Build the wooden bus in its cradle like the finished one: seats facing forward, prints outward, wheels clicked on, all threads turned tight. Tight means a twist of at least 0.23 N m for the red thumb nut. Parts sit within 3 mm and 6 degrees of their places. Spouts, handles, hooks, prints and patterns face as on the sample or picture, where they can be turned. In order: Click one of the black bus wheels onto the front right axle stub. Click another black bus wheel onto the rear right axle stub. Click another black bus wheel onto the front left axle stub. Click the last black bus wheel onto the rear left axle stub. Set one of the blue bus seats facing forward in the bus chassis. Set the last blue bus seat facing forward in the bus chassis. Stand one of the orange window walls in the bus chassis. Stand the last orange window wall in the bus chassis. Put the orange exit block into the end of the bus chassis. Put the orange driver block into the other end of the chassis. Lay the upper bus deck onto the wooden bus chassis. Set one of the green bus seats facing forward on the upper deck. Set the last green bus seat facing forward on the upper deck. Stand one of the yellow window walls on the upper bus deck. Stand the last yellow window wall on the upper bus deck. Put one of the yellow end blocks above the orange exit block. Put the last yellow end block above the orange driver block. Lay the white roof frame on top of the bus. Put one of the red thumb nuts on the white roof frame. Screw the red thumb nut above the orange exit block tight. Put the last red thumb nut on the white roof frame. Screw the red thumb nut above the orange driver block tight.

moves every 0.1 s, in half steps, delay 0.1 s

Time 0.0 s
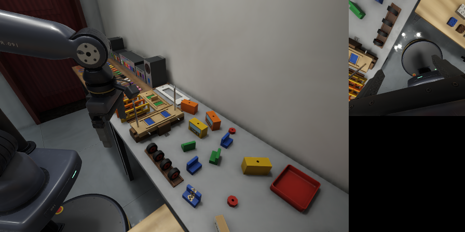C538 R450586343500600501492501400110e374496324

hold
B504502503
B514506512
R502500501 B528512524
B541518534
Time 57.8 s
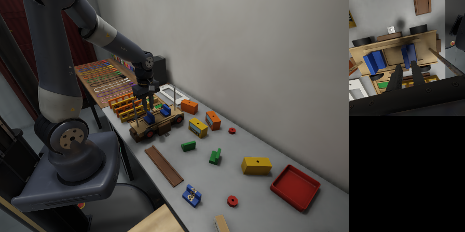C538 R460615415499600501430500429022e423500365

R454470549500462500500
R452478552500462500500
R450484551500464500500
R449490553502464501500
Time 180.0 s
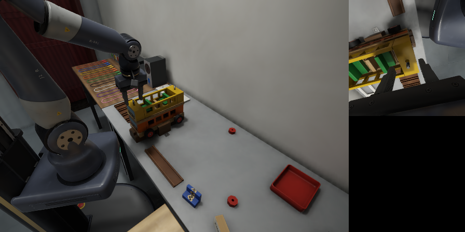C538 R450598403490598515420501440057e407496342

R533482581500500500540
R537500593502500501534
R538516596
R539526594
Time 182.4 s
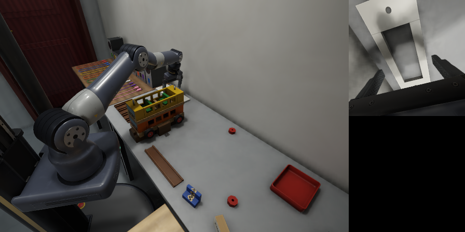C538 R488639499489598515420500440109e453560419

hold
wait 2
R498496496
hold
hold
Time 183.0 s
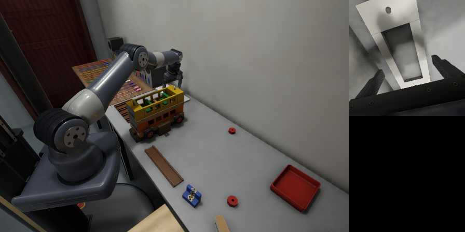C538 R487639499489598515420501440109e453559419

hold
R498516499
R498532499500502500500
R498540499
R498532499
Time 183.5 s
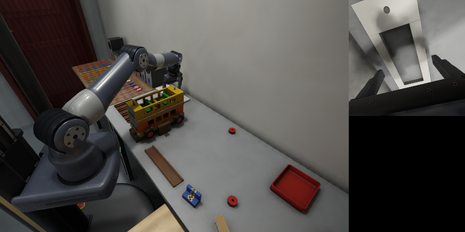C538 R487643499489598515419500441109e453561420

R499520497
hold
hold
R498496499500500500480
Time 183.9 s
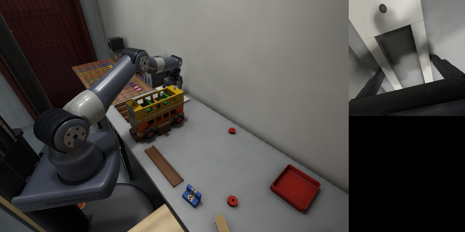C538 R487648499489598515419500441109e454564420

hold
hold
hold
hold
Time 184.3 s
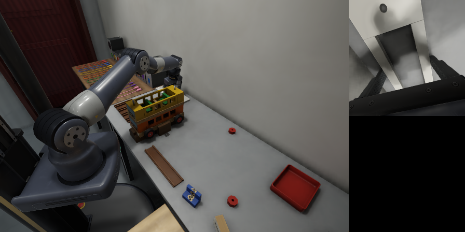C538 R487648499489598515419500441099e454564420

hold
R499480497500498500500
R499460497500494500500
R498436489499484497500
R494422480498472496500
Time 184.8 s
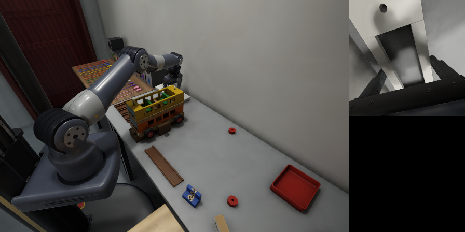C538 R487642499489598515421500438099e453562420

R492410468498466496500
R491412458498464496500
R489416450498464499500
R487420444498464499500
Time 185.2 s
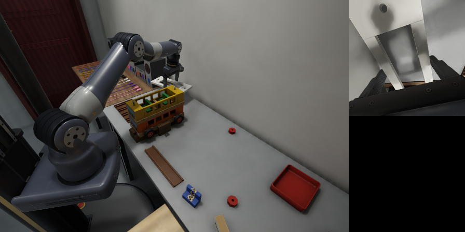C538 R485622490489599510442502418099e450544413

R487424436498464499500
R486426434497462498500
R485430431497462498500
R483432427498464499500
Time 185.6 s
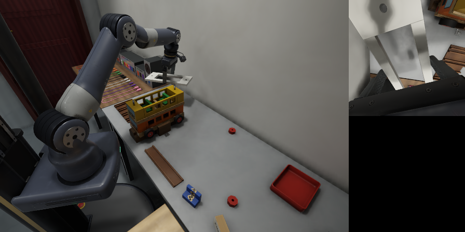C538 R483609478488599506464501407099e447532406

R484436423499464502500
R484440423497464501500
R483444420497464501500
R482446417497462501500
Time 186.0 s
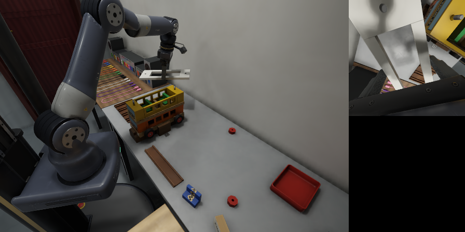C538 R480595462488599502491501400099e442519394

R484450415499462502500
R482454414499464502500
R481460409498464503500
R481470409498464503500
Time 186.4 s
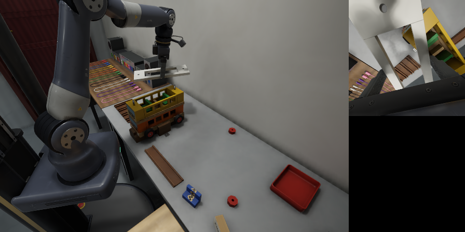C538 R475585441487599497523500403099e434506377

R482484407498464503500
R481498409498464503500
R484524423498466503500
R489544443498470503500
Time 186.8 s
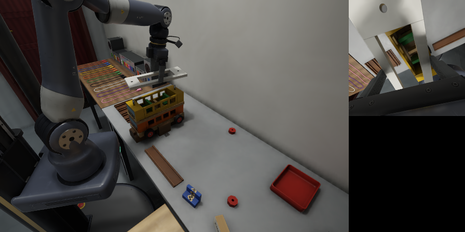C538 R472584424486599493545500411099e429502368

R494548465498476503500
R496542483501482503500
R499524494502490501500
R499506497500496500500
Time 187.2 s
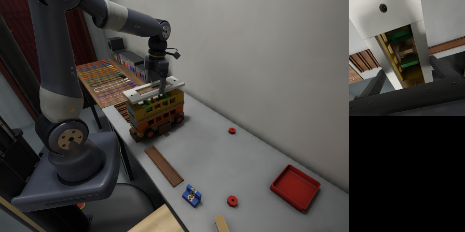C538 R471594418485598490560501420099e429501366

hold
hold
R500500500
R500504500
R501506498
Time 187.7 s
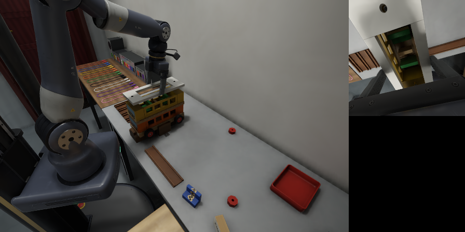C538 R471594418486598490560500420099e429501366

R499508497
R499510497
R498510499
R501510498
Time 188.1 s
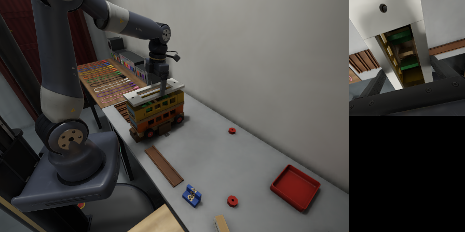C538 R471596418486598490560500420099e430502367

R501508498
R499508497
R498508499
R498510499
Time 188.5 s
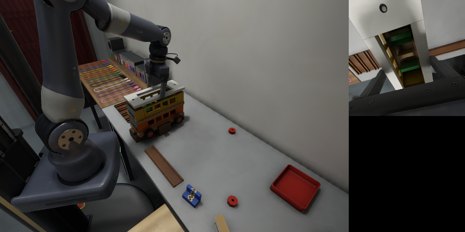C538 R471598418486598490560500420099e430502368

R499510497
R499508497
R499508497
R499508497
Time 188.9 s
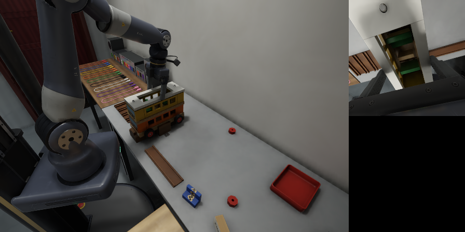C538 R471601418486598490560500420099e431502369

hold
hold
R500500500500502500500
hold
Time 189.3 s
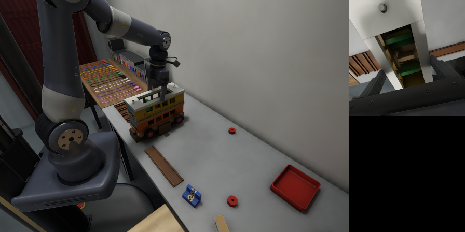C538 R471602418486598490560501420099e431502369

R499500497
R499500497500500500511
hold
hold
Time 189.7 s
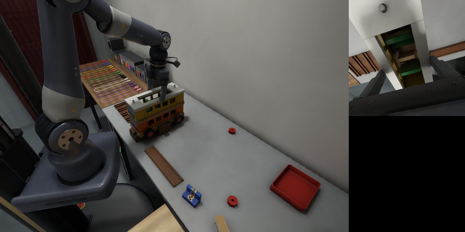C538 R471602418486598490559501420105e431502369

hold
R499496497
R501482498
R507466497501498498500
R528460494504496498500
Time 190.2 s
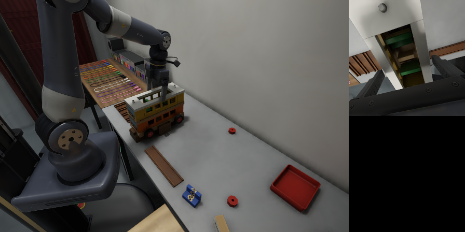C538 R471600418486599490560501420110e430502368

R556462491505494496460
R583474487508492495460
R598486485508490495460
R606494483506490494460
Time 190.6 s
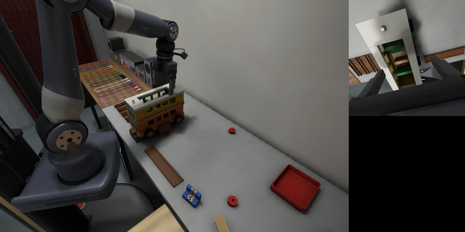C538 R482593416489599494563502422101e433502367

R606502483507490493460
R606508483507490493463
R605514485507492493500
R605520485507492493500
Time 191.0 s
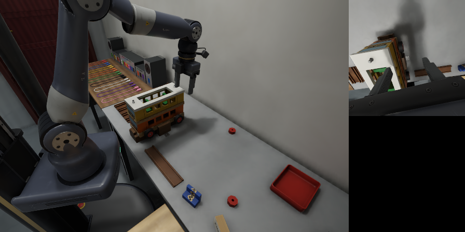C538 R508594413494600499569504428062e448509370

R601524484507490493500
R601530484507490493500
R597534487508490491500
R594542487507490490500
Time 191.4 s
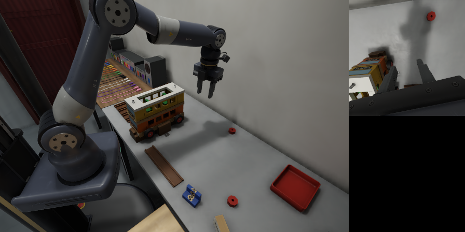C538 R528599411498600503574504433046e459516371

R591548488505490492500
R587558487507490493500
R580566487507490493500
R569576490507490490500
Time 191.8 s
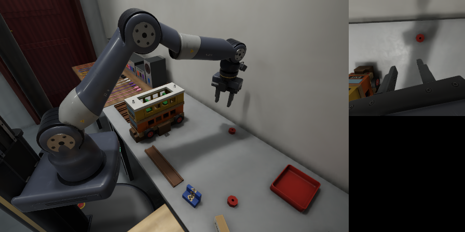C538 R551611408503600509580503440046e476531371

R558584492507492490500
R542588494504494493500
R529584495
R514566497
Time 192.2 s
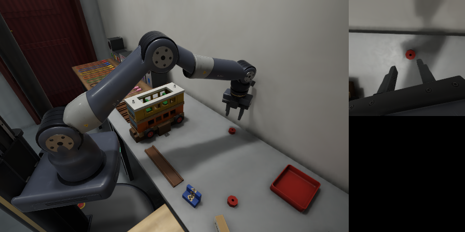C538 R562627406507599512583501444046e483541372

R504548498501500498500
R500524500
hold
hold
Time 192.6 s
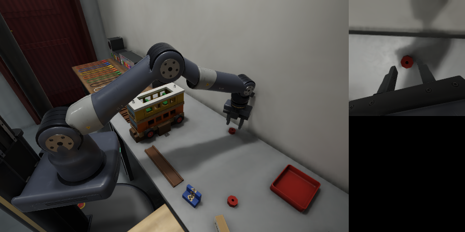C538 R564639406508599512583500444046e486548372

R498498499
R498502499
R497518498
R497534498
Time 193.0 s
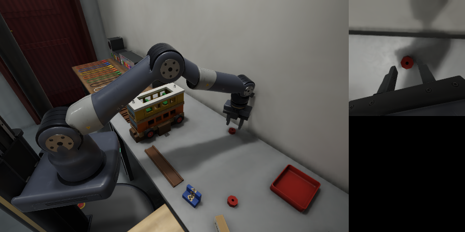C538 R564639406508599513583500444046e486548372

R498540499500498500500
R498536499
R498522499
hold
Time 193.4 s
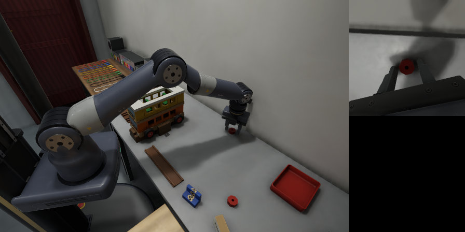C538 R564648406508599512583500445046e488552373

hold
R498496499500500500475
hold
R498498499
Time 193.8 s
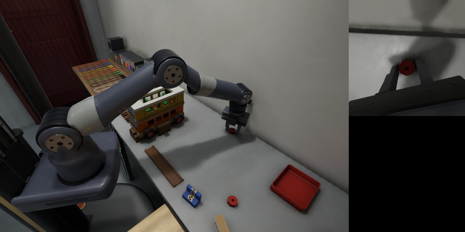C538 R564648406508599512583500445036e488553373

hold
hold
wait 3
R498478499
R496456499500494500500
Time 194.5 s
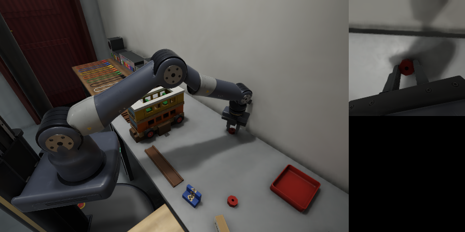C538 R564648406508599512583500445030e488553373

R487428501500484500500
R477414506499474502500
R460404514497466501500
R445406519497464501500
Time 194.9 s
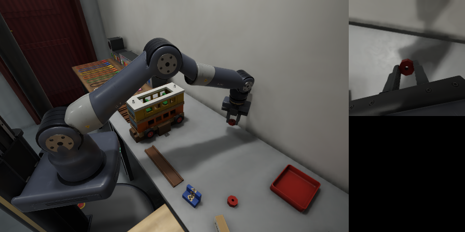C538 R560632408506599513590500457030e485544372

R433412523497464501500
R425418527499464502500
R418426530499464502500
R414432533500464500500
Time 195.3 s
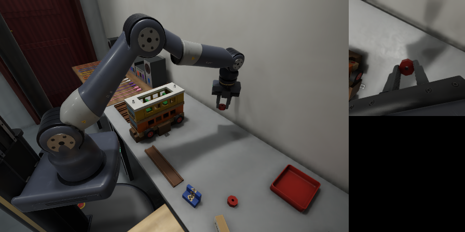C538 R545613413503599512599499484030e473529373

R412438533500464500500
R409442534501464503500
R406446534501464503500
R403450535502464501500
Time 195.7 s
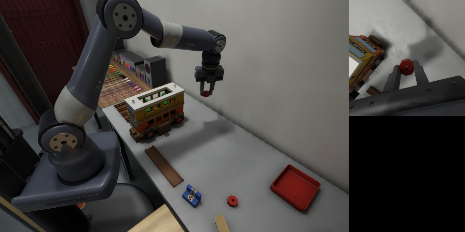C538 R526601421499599513599500511030e460517373

R401458538502464501500
R401464538502464501500
R405476536502466501500
R413488531502470501500
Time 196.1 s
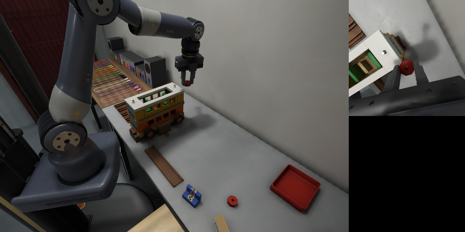C538 R505592429496599513593499537030e446509372

R434504524502476501500
R460516514502484501500
R483514504501492503500
R496504499
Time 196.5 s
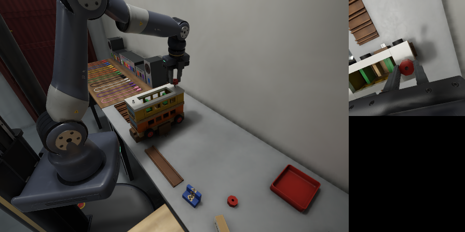C538 R492594434493599513586499551030e439506373

R499498497500500500500
hold
hold
R501504498
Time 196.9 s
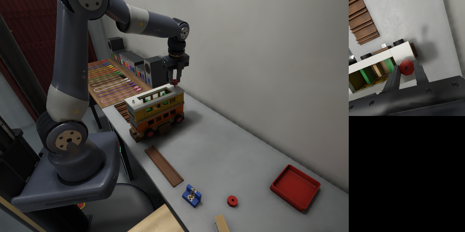C538 R492594434493599512586500552030e440506373

R500510500
R498512499
R499510497
R499512497
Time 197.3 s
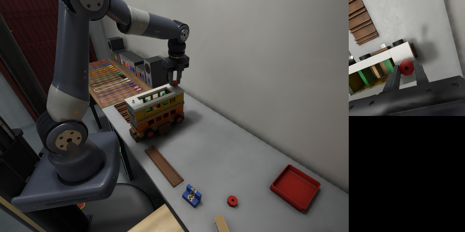C538 R492596434493599513586500552030e440507373

R498514499
R498506499
hold
hold
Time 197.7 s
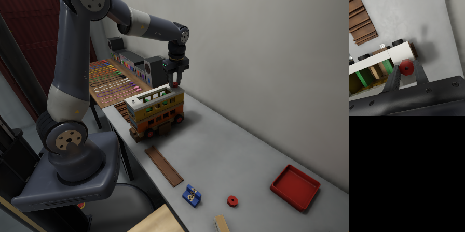C538 R493598434493599513586500552030e441507374

hold
R498500499500498500513
R498500499498498499500
R499500497488500492500
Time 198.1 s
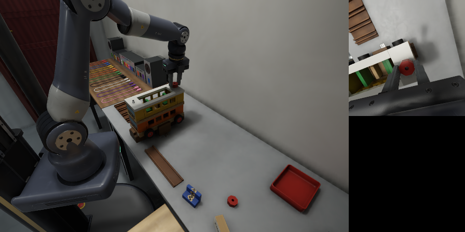C538 R492598434493599512585500552037e441507374

R499498497478494486500
R499498497484458487500
R499498497494418494500
R499498497499400497500
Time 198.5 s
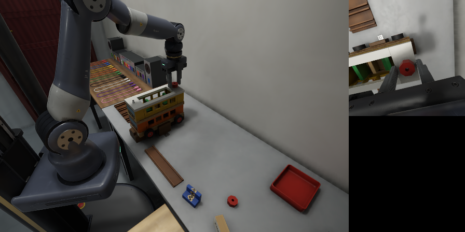C538 R492598434500600501572500569043e440508377

R498498499500398500500
R498498499500398500500
R499498497500398500500
R499498497500396500500
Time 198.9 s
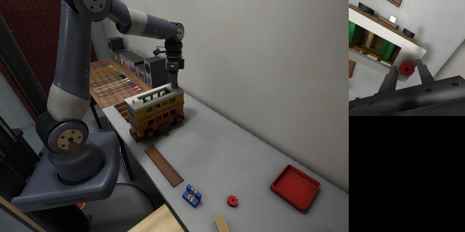C538 R492598434500600501504499600043e439508377

R499500497500404500478
R499500497500438500500
R499498497500474500500
hold
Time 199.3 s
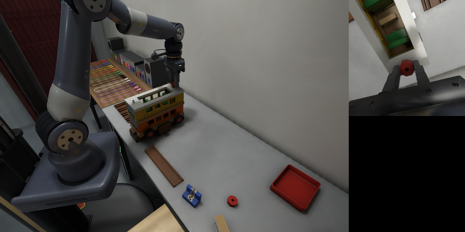C538 R492598434500600500449500586031e439508377

hold
hold
hold
R500498500502530501500
R500500500503564499500
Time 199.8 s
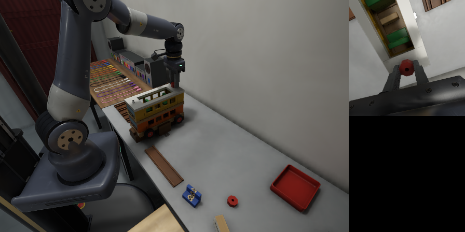C538 R492598434500600501450500587030e439508377

R500500500501590498500
R499500497500604500500
R499500497501612498500
R499500497501612498500
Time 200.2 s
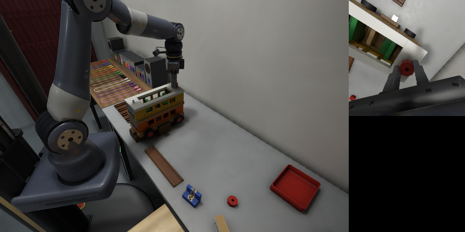C538 R492598434500600501518499598030e440508377

R499500497501610498500
R499500497501610498500
R499500497501612498500
R499500497501614498500
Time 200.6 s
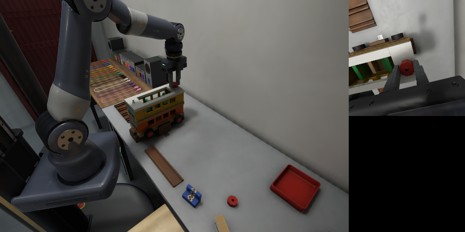C538 R492598434499600501584500554030e440508377

R499500497501612498500
R499500497501612498500
R499500497501612498500
R498500496500612500500
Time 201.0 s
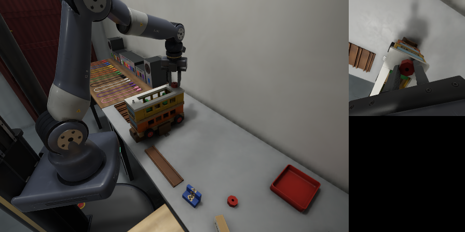C538 R493598434500600501596501473030e440508377

R498500496500612500500
R498500496500612500500
R498500496500612500500
R497500498500612500500
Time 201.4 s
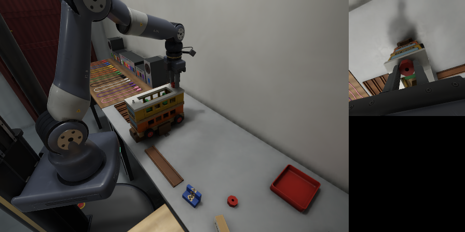C538 R493598434500600501545501411030e440508377

R497500498500612500500
R497500498500612500500
R497500498500612500500
R497500498500610500500
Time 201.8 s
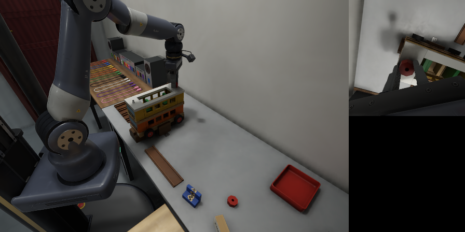C538 R493598434500600501463501407030e440508377

R497500498500612500500
R498500499500612500500
R498500499500610500500
R498500499500612500500
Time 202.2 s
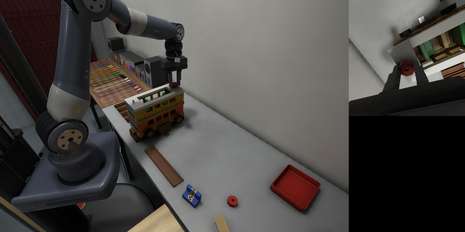C538 R493598434500600501406501465030e440508377

R498500499502612501500
R498500499502604501511
R498500499500572500500
hold
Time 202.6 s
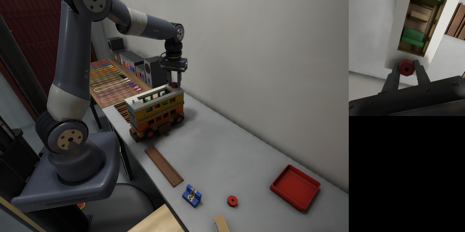C538 R492599434500600501409500541038e440508377

R498498499500468500500
R499498497502418501500
R499498497502396501500
R499498497500392500500
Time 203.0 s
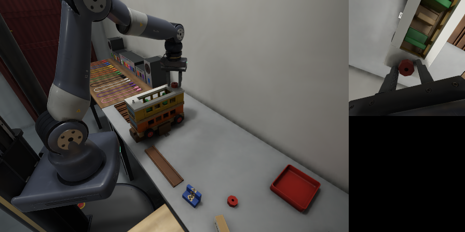C538 R492599434500600501400500509041e440508377

R498498499500390500500
R499498497500390500500
R501498498500390500500
R499498497500392500500
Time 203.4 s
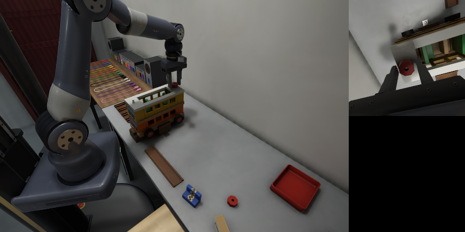C538 R492598434500600501433500426041e440508377

R499500497500392500500
R499500497500392500500
R499498497500390500500
R498498499500390500500
